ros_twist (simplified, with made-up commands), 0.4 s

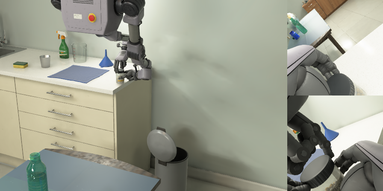R 485 96 956, -27 89 -37, 96 29 0, 50, tips 15 13 124, 23 79 125, 5 78 125, -12 43 56, -28 40 51. L 480 104 1002, 0 0 -100, 100 -4 0, 55, tips 15 -10 124, 23 -80 126, 5 -79 126, -11 -40 66, -27 -38 59. Base. Camera -1890 -1197 1859, 84 40 -36, 43 -90 1

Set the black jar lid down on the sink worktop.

right_twist: {linear: {x: 0.000, y: 0.000, z: 0.000}, angular: {x: 0.00, y: 0.00, z: 0.00}}
right_gripper: {position: 0.035}
right_thumb: {thumb_x: 0.000, thumb_y: 0.000, thumb_z: 0.000}
right_index: {index_x: 0.000, index_y: 0.000, index_z: 0.000}
right_middle: {middle_x: 0.000, middle_y: 0.000, middle_z: 0.000}
right_ring: {ring_x: 0.000, ring_y: 0.000, ring_z: 0.000}
right_little: {little_x: 0.000, little_y: 0.000, little_z: 0.000}
left_twist: {linear: {x: 0.000, y: 0.000, z: 0.000}, angular: {x: 0.00, y: 0.00, z: 0.09}}
left_gripper: {position: 0.035}
left_thumb: {thumb_x: 0.007, thumb_y: -0.111, thumb_z: -0.030}
left_index: {index_x: -0.006, index_y: 0.057, index_z: -0.013}
left_middle: {middle_x: 0.000, middle_y: 0.050, middle_z: -0.019}
left_ring: {ring_x: 0.000, ring_y: 0.000, ring_z: -0.008}
left_little: {little_x: 0.000, little_y: 0.000, little_z: -0.008}
cmd_vel: {linear: {x: 0.000, y: 0.000}, angular: {z: 0.000}}
